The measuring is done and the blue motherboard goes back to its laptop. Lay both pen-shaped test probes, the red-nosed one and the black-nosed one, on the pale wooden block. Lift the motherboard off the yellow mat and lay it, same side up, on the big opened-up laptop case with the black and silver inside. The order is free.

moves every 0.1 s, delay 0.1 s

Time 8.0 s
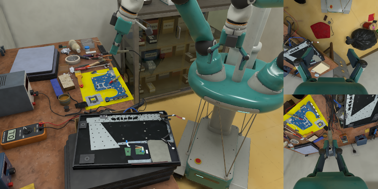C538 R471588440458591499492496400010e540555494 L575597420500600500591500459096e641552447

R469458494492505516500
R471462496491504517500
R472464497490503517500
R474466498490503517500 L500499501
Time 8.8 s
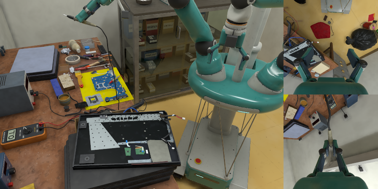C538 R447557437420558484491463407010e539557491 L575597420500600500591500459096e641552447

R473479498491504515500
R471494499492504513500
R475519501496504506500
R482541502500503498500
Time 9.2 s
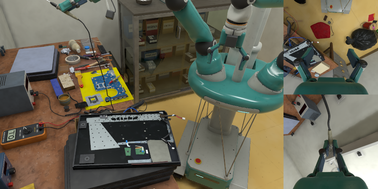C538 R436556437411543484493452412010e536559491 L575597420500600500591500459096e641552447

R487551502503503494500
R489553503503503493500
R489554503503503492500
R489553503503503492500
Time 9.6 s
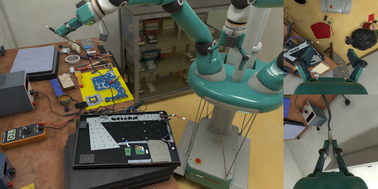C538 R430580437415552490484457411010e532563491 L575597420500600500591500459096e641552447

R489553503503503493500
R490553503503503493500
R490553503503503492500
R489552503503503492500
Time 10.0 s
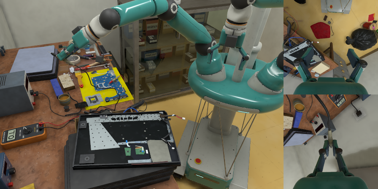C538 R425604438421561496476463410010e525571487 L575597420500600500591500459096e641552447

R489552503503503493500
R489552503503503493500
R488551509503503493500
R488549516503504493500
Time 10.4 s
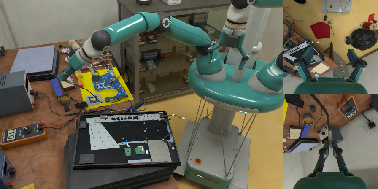C538 R420628441429570503468471410010e518585482 L575597420500600500591500459096e641552447

R488541527503505493500
R488533538504506494500
R488525546503506495500
R488520550503506495500
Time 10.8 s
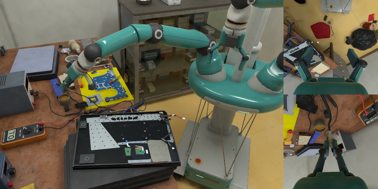C538 R414645456436576513457479412010e513594486 L575597420500600500591500459096e641552447

R488517551504506496500
R488517551504505496500
R486514551503502497500
R484512551503500499500
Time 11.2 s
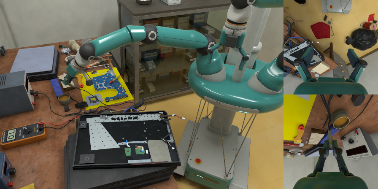C538 R408653479442579521451487414010e508599494 L575598420500600500591500459096e641552446

R482509551504498500500
R482509550504496501500
R483507544503496501500
R487505536502497501500
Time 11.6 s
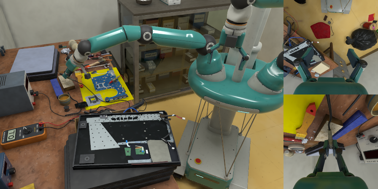C538 R400657500441578522455491411010e504604504 L575597420500600500591500459096e641552446

R492502521501498500500
R497500507
hold
hold
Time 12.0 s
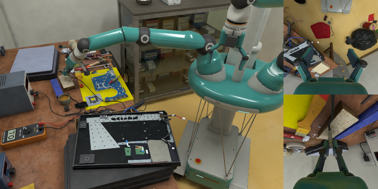C538 R398658506441577522456492410010e503607506 L575597420500600500591500459096e641552447

hold
hold
R501506498500500499500
R501514497500501498500
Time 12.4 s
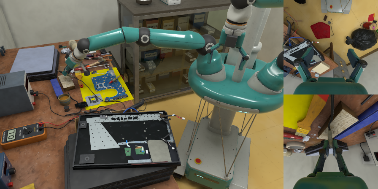C538 R399659505441578522456492410010e503608506 L575597420500600500591500459096e641552447

R500515497
R500511499
R500504500
hold
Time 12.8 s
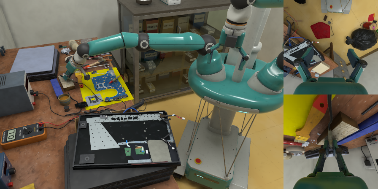C538 R399665504442578522456493411010e503614505 L575597420500600500591500459096e641552447

hold
R500500501500500500513
hold
hold
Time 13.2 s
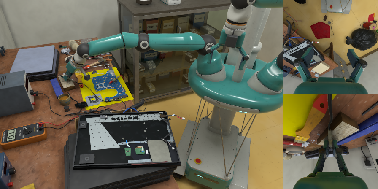C538 R399665504442578522456493411016e503614505 L575597420500600500591500459096e641552447

hold
R501496500
R504482499
R509467497
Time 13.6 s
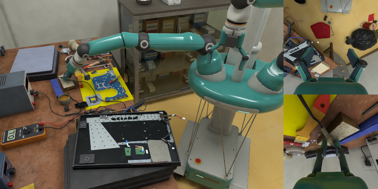C538 R399662504442578523456493411023e503610505 L575598420500600500591500459096e641552447

R515460495
R518463494
R512477496
R504492499500500499500
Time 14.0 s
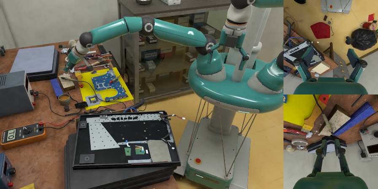C538 R405648502442578522456492411023e508591507 L575597420500600500591500459096e641552447

hold
hold
hold
hold
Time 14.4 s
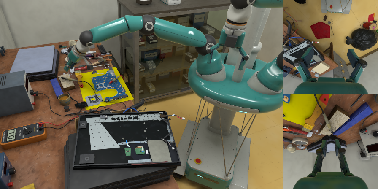C538 R405648502442579522456493411023e508592507 L575597420500600500591500459096e641552447

R507500502501494499500
R516502503501488498500
R522502504501484497500
R525502504502482496500
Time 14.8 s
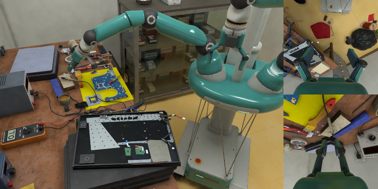C538 R411649503442580515470496405023e512582512 L575597420500600500591500459096e641552447

R525503504502482496500
R525504504502482496500
R525504504502482495500
R525503504502482495500
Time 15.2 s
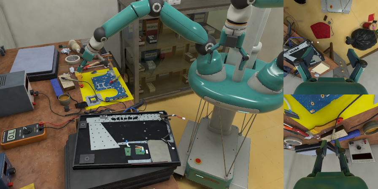C538 R422651505444583502497500400023e518572518 L575597420500600500591500459096e641552446

R525503504502482496500
R525503504502481496500
R525503504502481496500
R524504504502481496500
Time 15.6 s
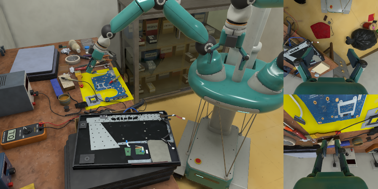C538 R433653506450586489525503403023e523566523 L575597420500600500591500459096e641552447

R525504503502481495500
R525503503502481495500
R525503504502482496500
R525503504502482496500
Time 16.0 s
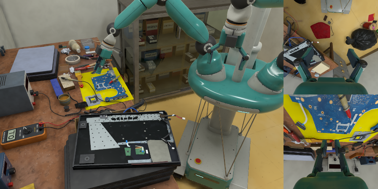C538 R444655508460589479551503414023e527562526 L575597420500600500591500459096e641552447

R526504505503481496500
R525504505503481496500
R525503504502481496500
R524503504502482496500
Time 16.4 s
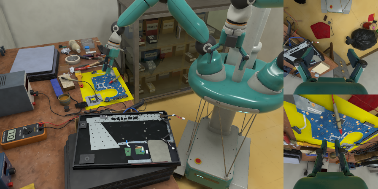C538 R455657510473592473573502432023e529560528 L575597420500600500591500459096e641552447

R522503504502484496500
R518502504501487497500
R511501502501492498500
hold
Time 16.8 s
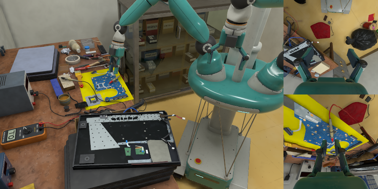C538 R463658511482594471585500448023e530559529 L575597420500600500591500459096e641552447

hold
hold
R500505500496499502500
R501512501492498505500
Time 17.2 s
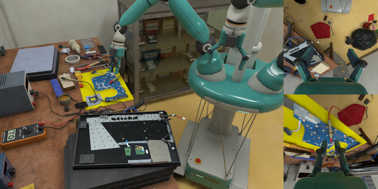C538 R463659511481593469586500449023e530560530 L575597420500600500591500459096e641552447

R501516502491498506500
R501516501491498505500
R500516501494499503500
R500515501497500502500
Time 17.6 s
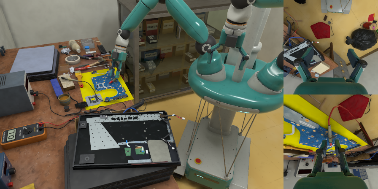C538 R463667511476587457587500451023e527564533 L575597420500600500591500459096e641552446

R500508500
hold
hold
R501499500500500500477
hold
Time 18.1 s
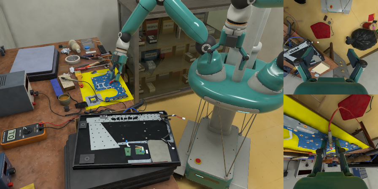C538 R463669511475586456587500451023e525565533 L575597420500600500591500459096e641552447

hold
hold
hold
hold
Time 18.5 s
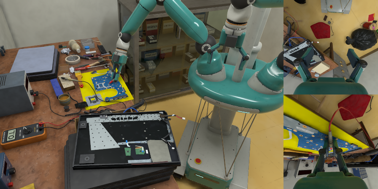C538 R464670511475586456587500451010e525565533 L575597420500600500591500459096e641552447

R500496501501500500500
R500484501503499498500
R500470500506499496500
R501459500509500495500
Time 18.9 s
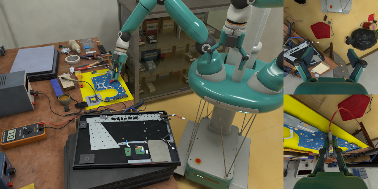C538 R463665511477588459587500451010e529562532 L575597420500600500591500459096e641552447

R501454501510500494500
R500455501510500494500
R500460502509500495500
R500476501506500497500
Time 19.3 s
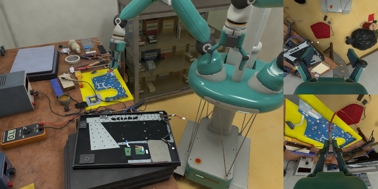C538 R464646511485595473587500451010e536555529 L575597420500600500591500459096e641552447

R500492501
R500500500
hold
hold
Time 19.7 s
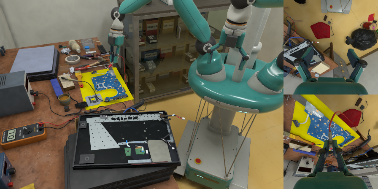C538 R464642512486596476587500451010e536554528 L575597420500600500591500459096e641552447

hold
hold
R501500501
hold
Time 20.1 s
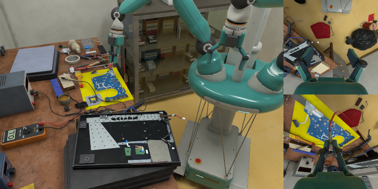C538 R464642512486596476587500451010e536554528 L575597420500600500591500459096e641552447

hold
hold
R512496488501506499500
R526494475502512498500
R534492468502515498500
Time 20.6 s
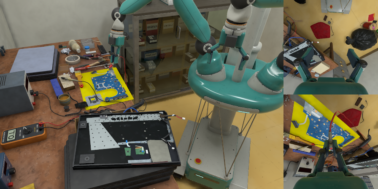C538 R467642508486597478584500446010e541551527 L575597420500600500591500459096e641552447

R537492465502517497500
R538492464502518497500
R538491463502518497500
R535488462501518498500
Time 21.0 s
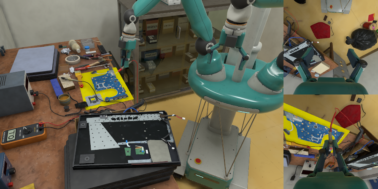C538 R484639492484598486568500426010e551546526 L575597420500600500591500459096e641552447

R532484461500517499500
R527478461500516500500
R522472460499516501500
R517467460498515502500
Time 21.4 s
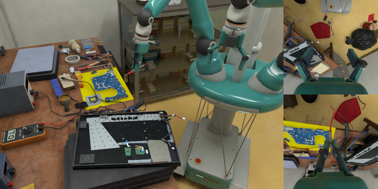C538 R497631475481598491547501412010e555544526 L575597420500600500591500459096e641552447

R512465461498513503500
R508463463498512504500
R505461464497512505500
R499458466497511505500
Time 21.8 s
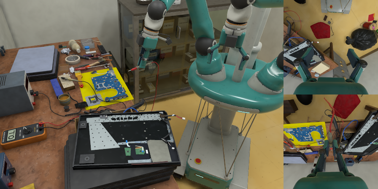C538 R502615458474596493529501404010e554544521 L575597420500600500591500459096e641552447

R492456470496510506500
R484456475496509507500
R478455479496507507500
R473455483496506507500
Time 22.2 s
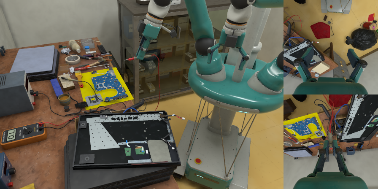C538 R497596445464593493514498401010e551545512 L575597420500600500591500459096e641552447

R470456486496506508500
R469456487496505508500
R468456488495505508500
R466457489494505510500
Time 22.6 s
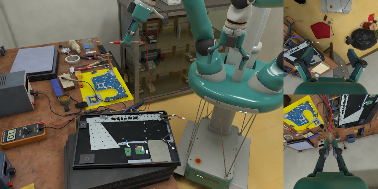C538 R485577438453588491506493400010e548549500 L575597420500600500591500459096e641552447

R464458491493505512500
R464461493491504513500
R465465496490504515500
R466469499490503516500
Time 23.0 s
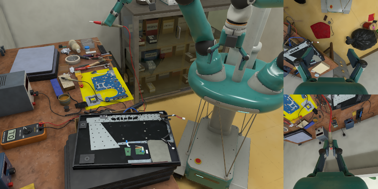C538 R470559434438577484501481402010e544554489 L575598420500600500591500459096e641552447

R467471500489503516500
R467473501489503515500
R466478502490504515500
R462494502491505512500
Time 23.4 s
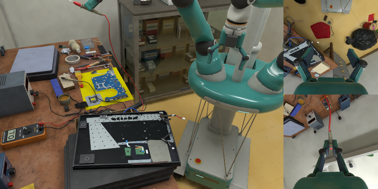C538 R456548434422558477502466406010e542556489 L575597420500600500591500459096e641552447

R458512504493507509500
R460529506496508504500
R466539506499507499500
R472544506501507496500
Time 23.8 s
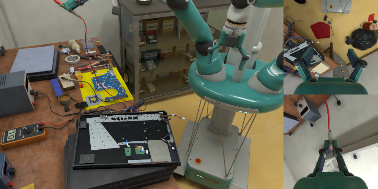C538 R439556436414548482496458409010e535561489 L575597420500600500591500459096e641552447

R475547507502507495500
R480549507502506494500
R485551506502506493500
R491551506503505493500
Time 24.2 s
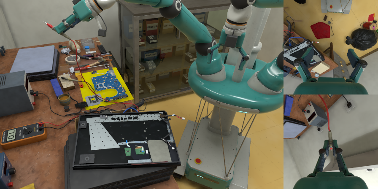C538 R428577438417556491483461409010e529568486 L575597420500600500591500459096e641552447

R494552507503504492500
R495552506503504491500
R495552506503505491500
R495552506503504491500
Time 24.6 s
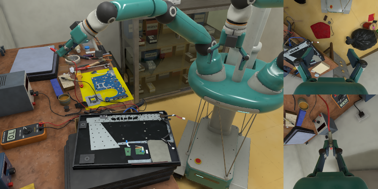C538 R425601441425566500473468409010e524575485 L575597420500600500591500459096e641552447

R495552508503504491500
R493550513503505492500
R491547518503505493500
R488542527503505494500
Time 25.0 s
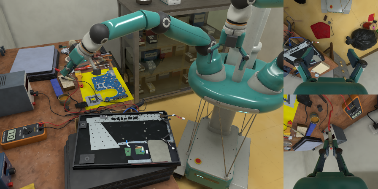C538 R422625445434575508463477410010e518585483 L575597420500600500591500459096e641552447

R485536534502505496500
R483530539502506498500
R483525543502506499500
R483524545502504498500
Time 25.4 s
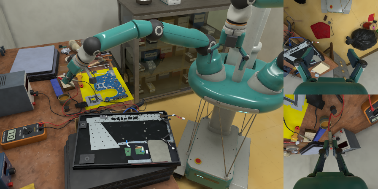C538 R415641461439578516454482413010e512593488 L575597420500600500591500459096e641552447

R484523546502502498500
R488524545501500496500
R491525544500497494500
R493522539500496494500
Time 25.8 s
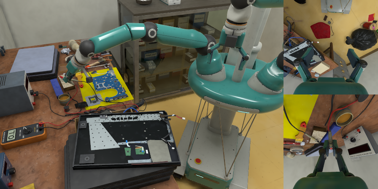C538 R409652481444581519452487414010e507597498 L575597420500600500591500459096e641552447

R495517531500496495500
R498509517
R500502506500499499500
hold
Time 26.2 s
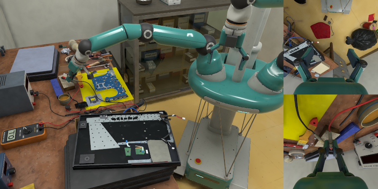C538 R407659492448584516455489411010e506600502 L575597420500600500591500459096e641552446

hold
R496506502
R492512503
R491513503
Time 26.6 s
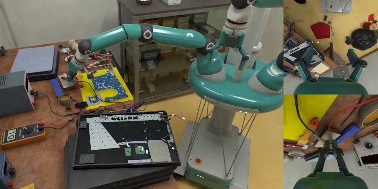C538 R406661492448584516455490411010e504605502 L575597420500600500591500459096e641552447

R493509502
R497504501
hold
hold
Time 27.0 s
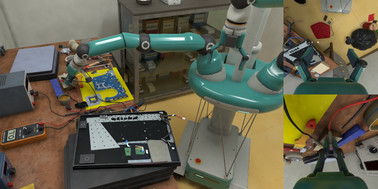C538 R403665493448584516455490411010e503613500 L575597420500600500591500459096e641552447

R500499500500500500510
R500498500500500500508
hold
hold
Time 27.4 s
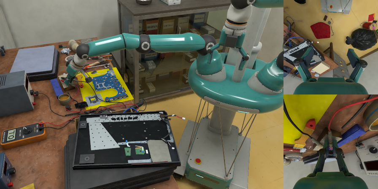C538 R403665493448584516455490411016e503613500 L575597420500600500591500459096e641552447

hold
hold
R501496500
R504482500
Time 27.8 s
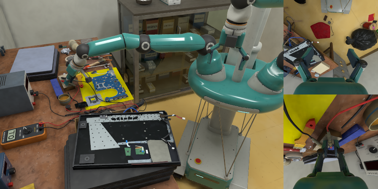C538 R404664493448584516455490411018e504612500 L575597420500600500591500459096e641552447

R507467498
R513459496
R516462496
R511476498
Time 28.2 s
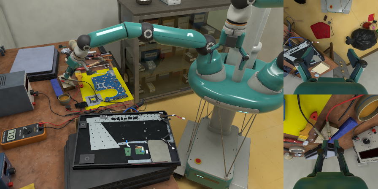C538 R408649491448584516455490411018e507594502 L575597420500600500591500459096e641552447

hold
hold
hold
R515501500498505497540
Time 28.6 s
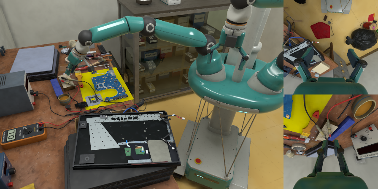C538 R409648491448584516455490411018e508593503 L575598420500600500591500459096e641552447

R530504499495509494540
R539506498494511492540
R543508497493513491540
R544508497493514490536
